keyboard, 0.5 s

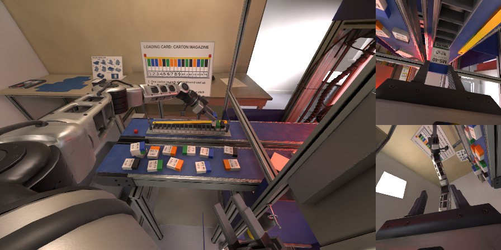R 90 318 111, -41 -26 88, -47 88 4, 57. L 129 360 538, 76 65 -4, 5 0 100, 43. Base. Head 36 38. Camera 1372, 0 61 79, 100 0 0

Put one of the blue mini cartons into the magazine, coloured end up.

L> f42 w1 x5
